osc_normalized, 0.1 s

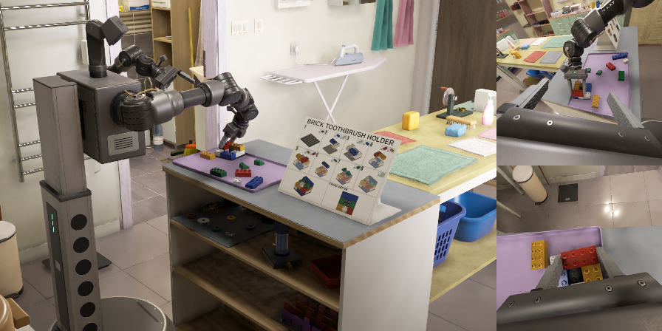R 636 47 54, -15 55 -82, 96 28 1, 62. L 504 166 292, 49 -75 -44, -85 -32 -42, 110. Base. Camera -842 -2090 870, 56 75 -33, 80 -60 0

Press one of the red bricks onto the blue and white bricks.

[0.000, 0.000, -0.012, -0.011, -0.001, 0.000, 0.09, 0.000, 0.000, 0.000, 0.000, 0.000, 0.000, -1.00, 0.000, 0.000, 0.000]
